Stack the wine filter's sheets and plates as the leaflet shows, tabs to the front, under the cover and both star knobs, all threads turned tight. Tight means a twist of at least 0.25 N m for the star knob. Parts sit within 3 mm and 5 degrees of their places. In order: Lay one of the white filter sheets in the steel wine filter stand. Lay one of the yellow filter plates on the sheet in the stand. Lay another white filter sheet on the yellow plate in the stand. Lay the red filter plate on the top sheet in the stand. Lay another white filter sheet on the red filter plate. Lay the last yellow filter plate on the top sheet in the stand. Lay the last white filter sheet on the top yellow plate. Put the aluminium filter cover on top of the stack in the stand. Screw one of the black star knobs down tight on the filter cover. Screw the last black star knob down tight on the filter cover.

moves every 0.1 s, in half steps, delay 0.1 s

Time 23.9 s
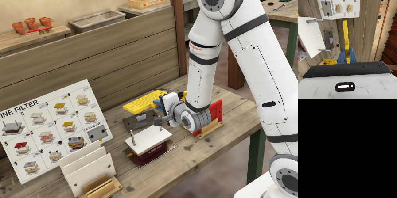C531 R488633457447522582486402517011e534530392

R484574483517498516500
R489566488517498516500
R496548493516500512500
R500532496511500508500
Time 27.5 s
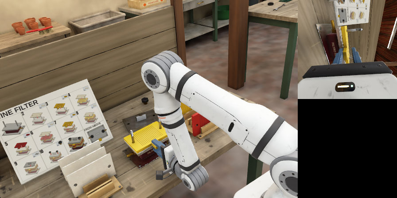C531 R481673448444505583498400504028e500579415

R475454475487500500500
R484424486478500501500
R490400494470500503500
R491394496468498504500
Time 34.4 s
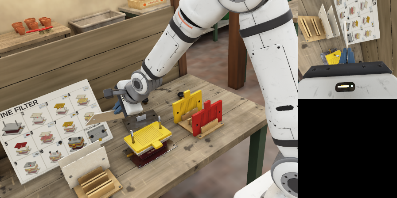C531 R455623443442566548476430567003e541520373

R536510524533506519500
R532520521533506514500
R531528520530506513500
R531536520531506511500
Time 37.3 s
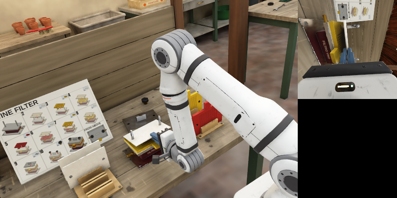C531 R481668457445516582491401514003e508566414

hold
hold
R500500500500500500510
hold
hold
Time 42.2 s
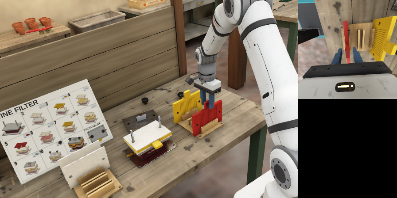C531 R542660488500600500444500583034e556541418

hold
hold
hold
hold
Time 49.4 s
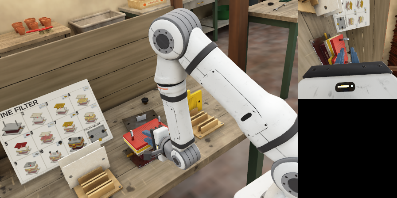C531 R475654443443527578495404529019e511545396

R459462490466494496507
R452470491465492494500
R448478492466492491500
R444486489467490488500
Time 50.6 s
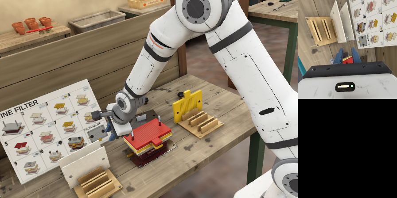C531 R443646437453582532464449578026e523530382

R437518484475492470500
R441516486476492468500
R442516488478492467500
R442514488482494466500
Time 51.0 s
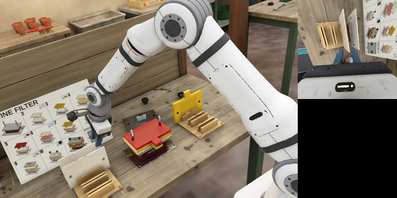C531 R430649434471595514451472583026e512540386

R449512489485496467500
R457506491488498473500
R469504494490498478500
R482502496494498485500
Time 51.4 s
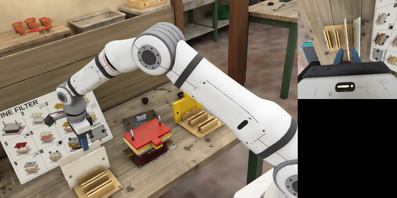C531 R419651432493600503444494583026e498554389

R491500496
R496500497499500498500
R500500500
hold
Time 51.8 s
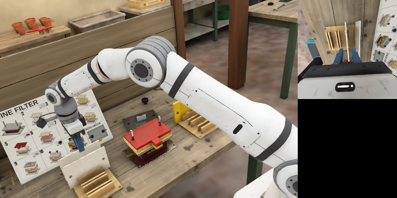C531 R417652431500600500444500583026e494560390

hold
R501524502
R501550502
R503564501
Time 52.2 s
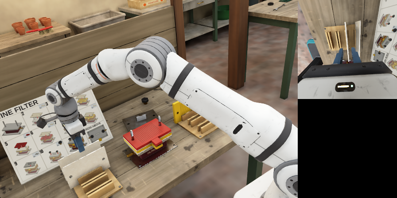C531 R417653431499600500444500583026e494561391

R500556500
R502538499
R500526500
R500512500
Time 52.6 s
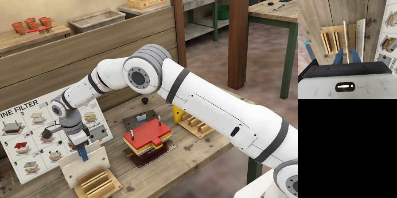C531 R417664431500600500444500583026e491565392

hold
hold
R500500500500500500474
R500500500
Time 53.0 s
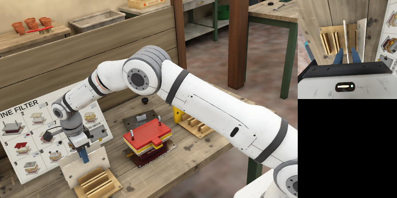C531 R417666431499600500444500583026e491566392

hold
hold
hold
hold
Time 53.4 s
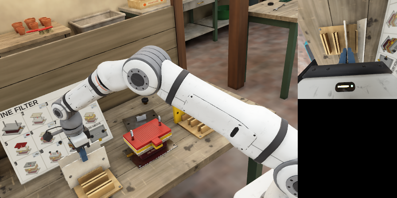C531 R417666431500600500444500583003e491566392

R500496500
R500482500
R501462502
R505434504502500504500
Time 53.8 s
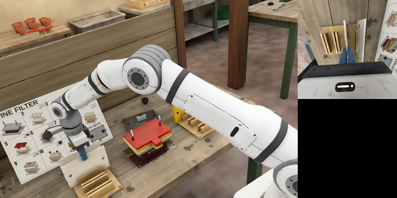C531 R417664431500600500444500583003e491566392

R513416507504502507500
R529414516509502518500
R546426523514502526500
R555440527518502534500
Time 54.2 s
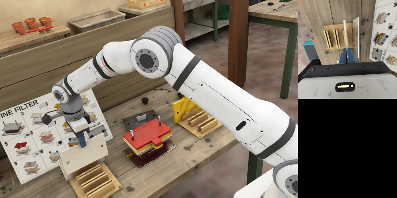C531 R421648433491600504445491583003e498555390

R554448525521502534500
R552456525522502533500
R552462525524502532500
R552468525526504532500
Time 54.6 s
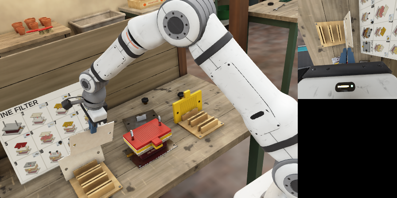C531 R432638439468593519451467581003e515537385

R549472524526504532500
R548480522527504529500
R549486524529504528500
R548494522530504527500
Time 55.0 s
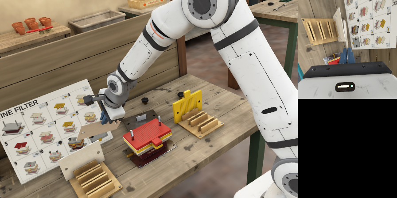C531 R442633443450579536463443573003e527528381

R548498522532504526500
R548504522533506523500
R550510521532506521500
R549516519530506518500
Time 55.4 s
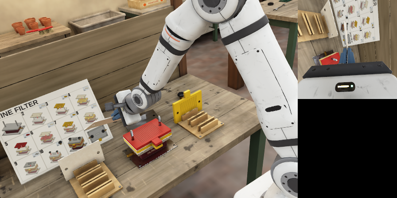C531 R451633448439559553477423560003e532526380

R549522519532506517500
R549526519533508514500
R548530517532508513500
R548532517532508510500
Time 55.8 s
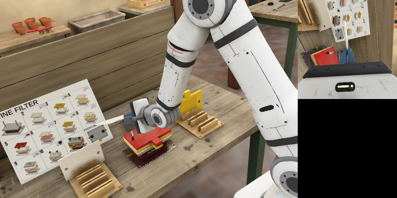C531 R462638451437539566488410542003e529529386

R551536518534508509500
R552540517534510509500
R552542517533510507500
R550542517533510507500
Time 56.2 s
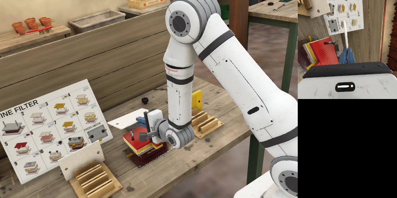C531 R472645455439519577496402521003e520540398

R547538516531510506500
R535528511525508505500
R523518506517504502500
hold
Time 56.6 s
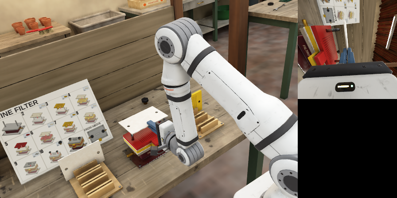C531 R480652457443502582500400502003e512557411

R504502500503502501500
R500498500
R500500500
hold
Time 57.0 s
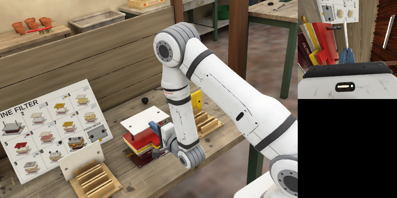C531 R481653457444500583500400500003e511560412

hold
R500510500
R500522500
R498528501
R498526501498500501500
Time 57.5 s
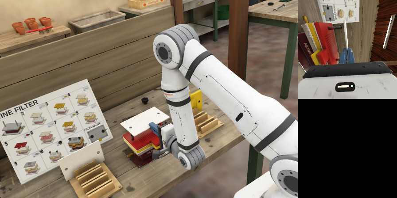C531 R481655457444500583500400500003e510563413

R500522500495500498500
R500524500489498492500
R498520501483500489500
R498520501479500486500
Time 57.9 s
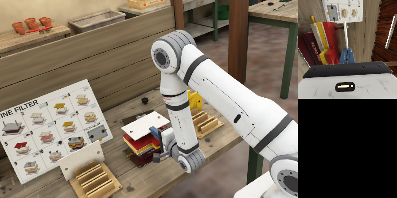C531 R481660457444504583498400503003e509566415

R498518501483500489500
R501514502
R501510502
hold
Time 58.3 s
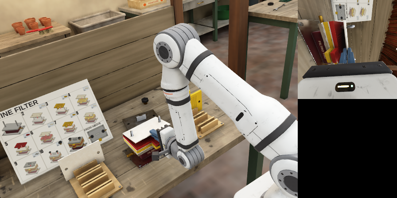C531 R481664457445516582491401514003e510561413

hold
hold
R498500501500500500510
hold
hold
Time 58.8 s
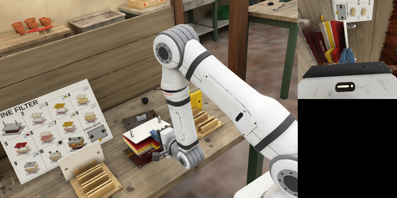C531 R481664458445516582491401514004e510562413

R500500500
hold
hold
R503500496
R506500490
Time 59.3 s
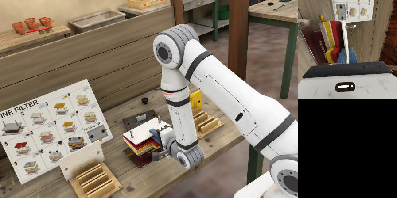C531 R481664458445516582491401514013e510562413

R513498482
R519496472499500498500
R526486472495500496500
R526470486488502490500
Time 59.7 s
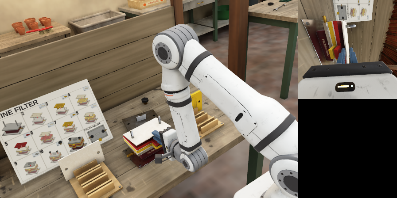C531 R484664453445517582490402515013e510562413

R528456505482504487500
R529450521477506483500
R530452531476506481500
R531456538476506481500
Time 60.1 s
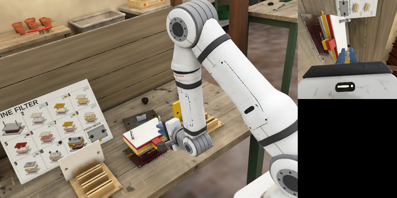C531 R490655455450533580482406527013e520546406

R532466542477506483521
R530472547477506483500
R530480552474506482500
R531484554472504481500
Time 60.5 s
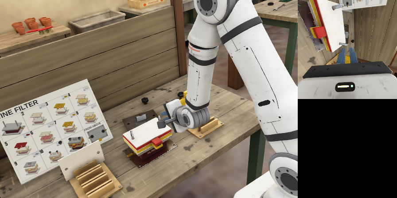C531 R496649464458551575472414543018e536532397

R532488555472504481500
R532492560471504479500
R533496562471502479500
R534500563469502480500
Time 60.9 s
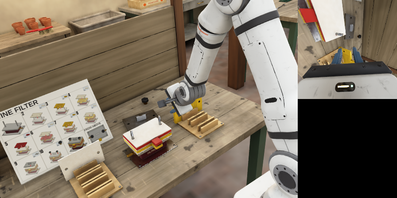C531 R502647476468570564462429559034e544527394

R535502565469502480500
R533502566467500481500
R535502565466498482500
R535502565466498482500
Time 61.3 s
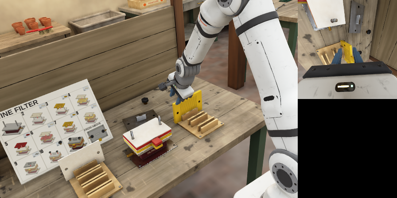C531 R509647489479586547454449573034e547530400

R535502565467498481500
R534500563467498481500
R533496562466496484500
R532494560467496486500
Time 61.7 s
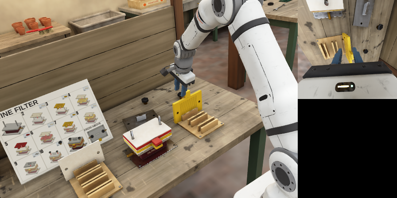C531 R516647502490596525448473581034e547538412

R529492555470496487500
R528490548473496487500
R522490536479496491500
R515492524486498494500
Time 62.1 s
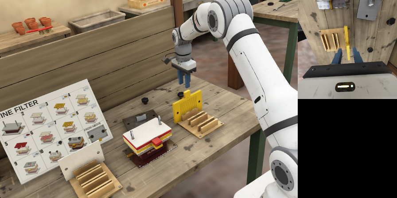C531 R522645513498600504444495583034e547551426

R508496511
hold
hold
hold
hold
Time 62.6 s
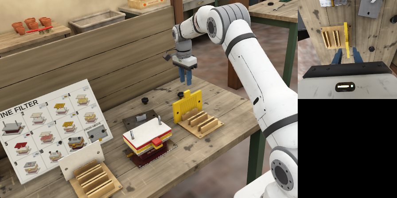C531 R524644515500600500443500582034e547557430

hold
R500528500
R502556499499500498500
R502570499
R500558500
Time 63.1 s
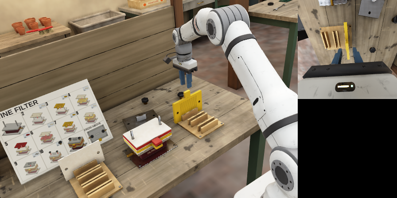C531 R524650515500600500443500582034e547559431

R502542499
R500528500
R500516500
hold
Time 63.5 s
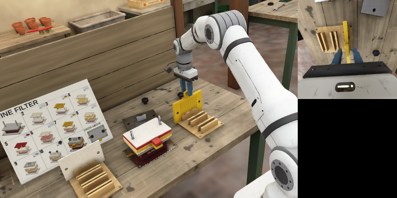C531 R524659515500600500443501582034e546562434

hold
R500498500500500500466
hold
hold
hold
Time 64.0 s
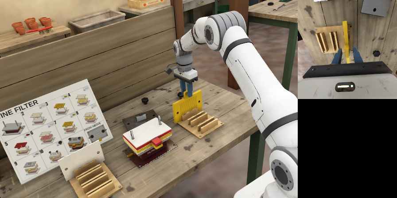C531 R524660515500600500443501582030e546563434

hold
hold
R500498500
R500484500
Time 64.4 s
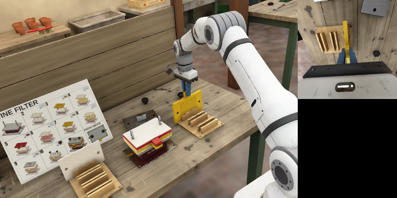C531 R524660515500600500443501582011e546563434

R499464498
R497438495504500503500
R493428490508502502500
R484442479517502507500
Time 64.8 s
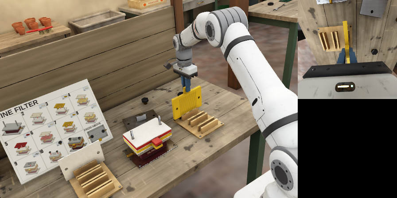C531 R524652515500600501444499583011e546560432

R475468466526504511500
R472486456533504514500
R470488453534504516500
R469490451534504516500
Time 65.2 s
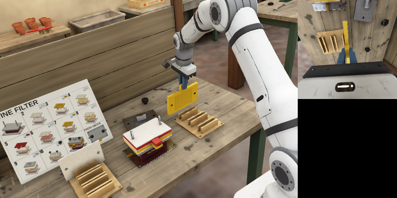C531 R519646508492598520447479582011e547545420

R467490452535504515500
R468490453536504517500
R467490454534504518500
R468492453535504520500
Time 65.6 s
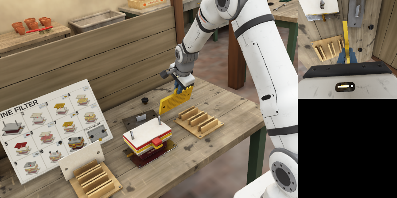C531 R512644498482588544453453575011e548534407

R468492453535502520500
R469490451535502520500
R466490450534500521500
R466494450533500519500
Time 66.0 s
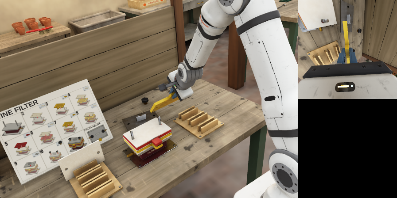C531 R506642489472571564463430561011e547529399

R466498450531498520500
R468500449531498520500
R468502449529496521500
R468504449528496519500
